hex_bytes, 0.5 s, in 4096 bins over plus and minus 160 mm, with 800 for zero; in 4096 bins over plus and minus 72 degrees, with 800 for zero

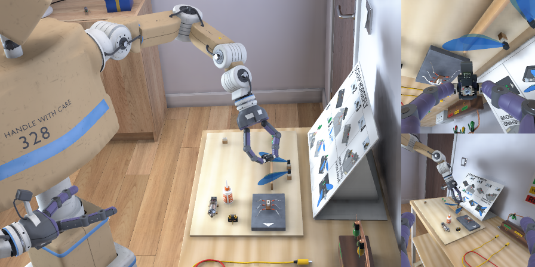R -297 701 872, 73 7 68, 68 -15 -72, 126, tips 0 -74 146, 0 74 147. L 98 913 1274, 29 80 -52, 89 -3 46, 32, tips 0 24 145, 0 -24 146. Base. Camera 1030, -5 54 84, 100 10 0

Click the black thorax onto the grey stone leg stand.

7FC8077FE8008008000008008008008008008005AE6179668E39769F4DD28007FF80C800800800800800800
